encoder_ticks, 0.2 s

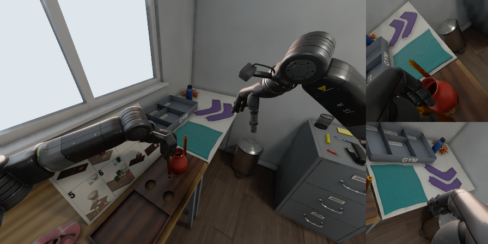R joints 97 57 -55 111 -105 101 -133, 473 -268 1114, 0 0 -100, 100 0 0, 96, tips 15 -12 123, 21 106 124, 4 106 125, -13 107 122, -28 104 102. L joints 87 25 -76 100 68 -70 35, 502 -19 947, -5 -3 -100, -76 65 2, 10, tips 14 -33 125, 21 -58 125, 4 -58 125, -12 -73 122, -28 -75 109. Torso joints 242. Base. Camera 127 -15 1350, 82 -13 -55, -14 -99 1
3155,2694,1425,3316,852,3199,540,96,15,-12,123,21,106,124,4,106,125,-13,107,122,-28,104,102,3043,2337,1184,3189,2817,1251,2452,10,14,-33,125,21,-58,125,4,-58,125,-12,-73,122,-28,-75,109,242,0,0,2048

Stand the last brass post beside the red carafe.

3157,2693,1426,3315,853,3201,540,96,15,-12,123,21,106,124,4,106,125,-13,107,122,-28,104,102,3049,2339,1170,3189,2819,1263,2455,0,12,-38,123,21,-59,125,5,-52,123,-12,-73,122,-28,-76,110,241,0,0,2048
